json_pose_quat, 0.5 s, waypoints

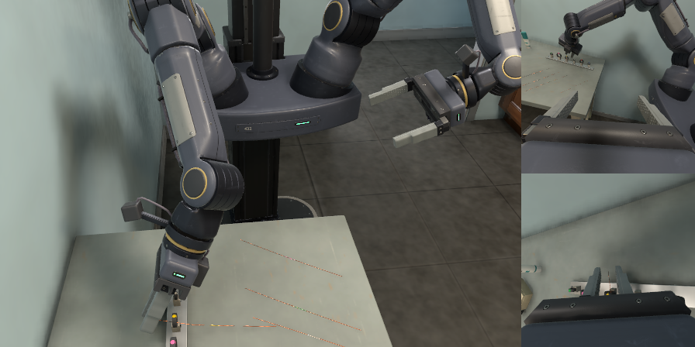R 689 -320 894, 31 -50 -81, -93 2 -37, 26. L 452 133 1038, -4 -94 -34, -99 0 14, 110. Camera 1116 -245 1494, -76 16 -63, 20 98 1
{"right": {"position": [0.689, -0.320, 0.894], "rotation": [0.051, 0.628, -0.714, 0.307], "gripper": 0.026}, "left": {"position": [0.452, 0.133, 1.038], "rotation": [0.444, 0.607, -0.549, 0.365], "gripper": 0.110}}

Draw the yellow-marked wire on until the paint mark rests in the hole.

{"right": {"position": [0.691, -0.320, 0.888], "rotation": [0.051, 0.627, -0.714, 0.308]}, "left": {"position": [0.451, 0.133, 1.039]}}
